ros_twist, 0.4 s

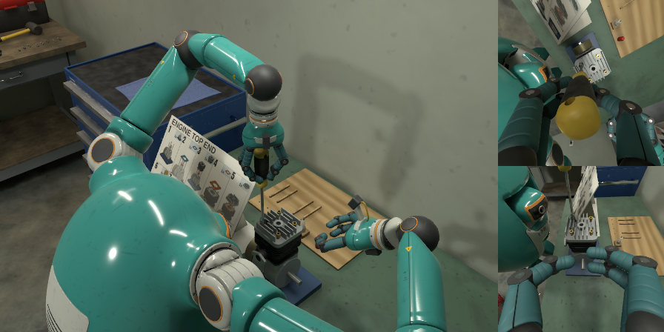R 319 -217 288, -7 83 -56, 100 7 -1, 16, tips 0 -17 129, 12 16 130, -12 16 131. L 279 -52 372, 1 -1 -100, 84 -54 1, 14, tips 0 17 145, 12 -20 147, -12 -8 144. Base. Camera -285 -659 1017, 52 61 -60, 76 -65 0

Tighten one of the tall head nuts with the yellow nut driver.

right_twist: {linear: {x: 0.000, y: 0.000, z: 0.000}, angular: {x: 0.00, y: 0.00, z: 0.00}}
right_gripper: {position: 0.016}
right_thumb: {thumb_x: 0.000, thumb_y: 0.000, thumb_z: 0.000}
right_index: {index_x: 0.000, index_y: 0.000, index_z: 0.000}
right_middle: {middle_x: 0.000, middle_y: 0.000, middle_z: 0.000}
left_twist: {linear: {x: 0.003, y: 0.001, z: 0.000}, angular: {x: 0.05, y: 0.00, z: -2.09}}
left_gripper: {position: 0.000}
left_thumb: {thumb_x: 0.000, thumb_y: 0.005, thumb_z: 0.003}
left_index: {index_x: 0.000, index_y: 0.001, index_z: 0.000}
left_middle: {middle_x: 0.000, middle_y: 0.000, middle_z: 0.000}
cmd_vel: {linear: {x: 0.000, y: 0.000}, angular: {z: 0.000}}
